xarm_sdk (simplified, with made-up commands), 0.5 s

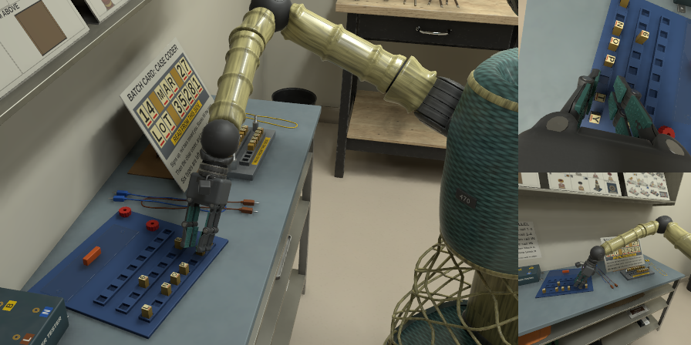R 803 -212 55, 44 29 -85, 55 -83 0, 26. Base. Camera 1295 830 939, -45 -72 -52, -85 53 1
arm.set_servo_cartesian([803.2, -212.4, 55.3, -179.8, -31.9, 33.4])
arm.set_gripper_position(199)
base.move(0.0, 0.0, 0.0)

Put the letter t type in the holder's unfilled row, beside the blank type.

arm.set_servo_cartesian([802.7, -212.3, 48.4, -179.8, -31.9, 33.4])
base.move(0.0, 0.3, 0.0)
